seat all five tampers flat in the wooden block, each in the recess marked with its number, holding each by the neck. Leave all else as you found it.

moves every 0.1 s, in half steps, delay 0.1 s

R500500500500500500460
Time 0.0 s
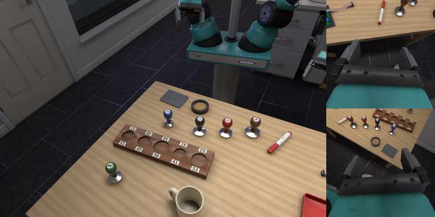C544 R521603483495555416402480493094 L636642414444561443433508574094

R491506487
R479514465499502499500
R465524440499506499500
R452530422499510499500
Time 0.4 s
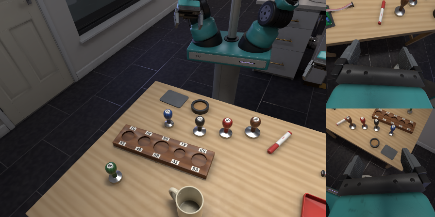C544 R517606476494554416402481495085 L636642414444561443433508574094

R447534414499512496500
R444536411497512497500
R444536411497512497500
R444536411497512497500
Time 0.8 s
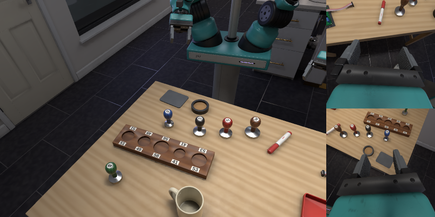C544 R507613459490554416401484502054 L636642414444561443433508574094

R443536409497512497500
R444536411497512497500
R444536411496512496500
R444536411496512496500
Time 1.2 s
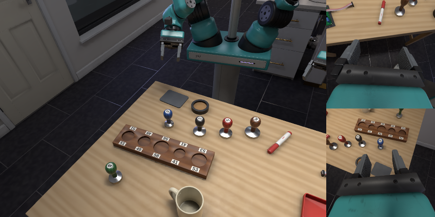C544 R496621440484553417401487510054 L636642414444561443433508574094

R445534412497512497500
R445534412497512497500
R444536411499512496500
R444536411499512496500
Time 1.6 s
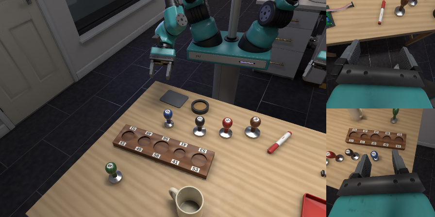C544 R484628420479552417402490519054 L636642414444561443433508574094

R445534412497510497500
R444534411497510497500
R444536411497512497500
R445534412497512497500
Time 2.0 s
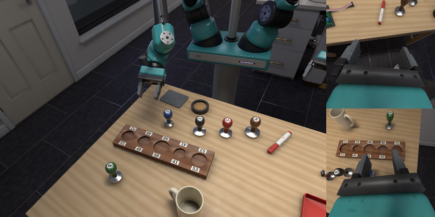C544 R472636401474552419404493527054 L636642414444561443433508574094

R444536411497510497500
R447534414497510497500
R449532417499510496500
R452528422497510494500
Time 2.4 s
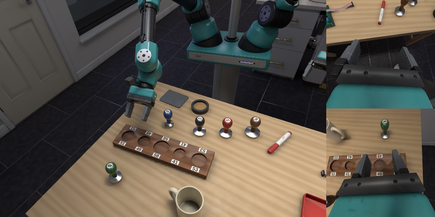C544 R460645380468552421407496536054 L636642414444561443433508574094

R453526427496508496500
R454528425497508497500
R456526430497508497500
R466520444
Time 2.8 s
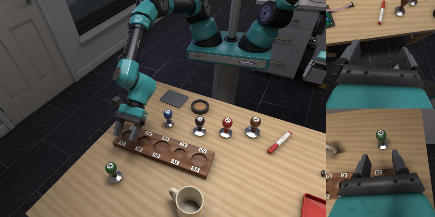C544 R451651364464552423409500542054 L636642414444561443433508574094

R477512462
R488504481
hold
hold
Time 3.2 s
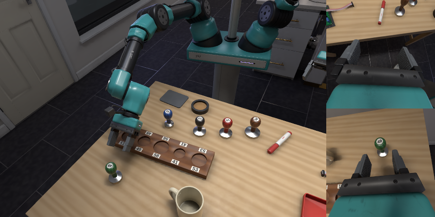C544 R447653359464552423409500543054 L636642414444561443433508574094

hold
R498516491
R492532483
R490542480
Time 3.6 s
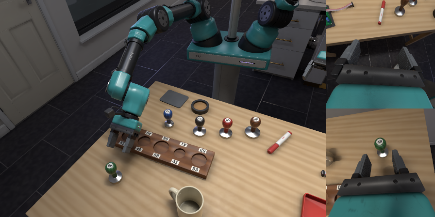C544 R447657357464552423409500542054 L636642414444561443433508574094

R491538478
R493542477
R491542478
R488542478
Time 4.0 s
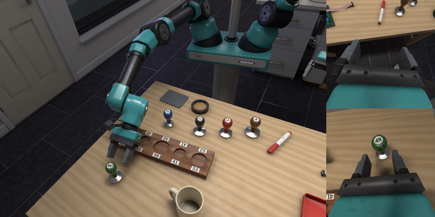C544 R445665353464552423409500542054 L636642414444561443433508574094

R488538478500502500480
R491532481
R495520486
R496510493
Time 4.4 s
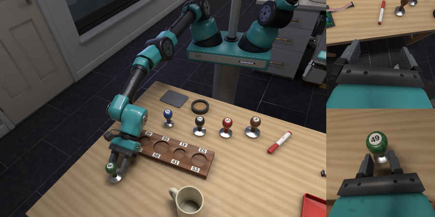C544 R443672349463552423410500543035 L636642414444561443433508574094

hold
hold
hold
R500500500499500501492
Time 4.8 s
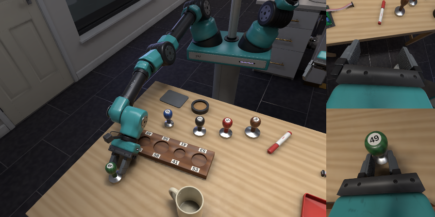C544 R443672348463552423410500543034 L636642414444561443433508574094

R499498501500500500479
hold
hold
hold
